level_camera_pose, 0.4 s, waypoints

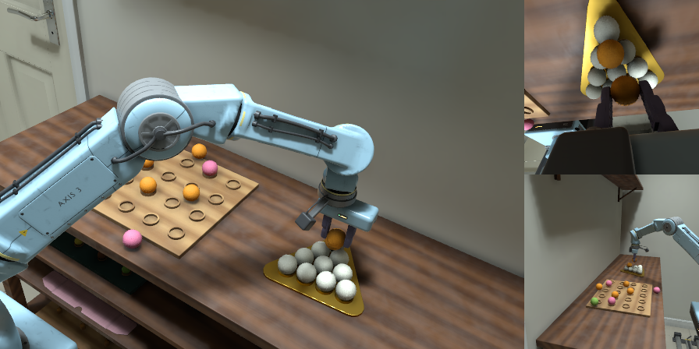R 183 657 716, 0 100 0, 87 0 -49, 35. Base. Camera 758, 5 59 80, 100 -8 0
R546664429500600500587500451035 B500500500

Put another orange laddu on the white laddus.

R548664428500600501588500452032
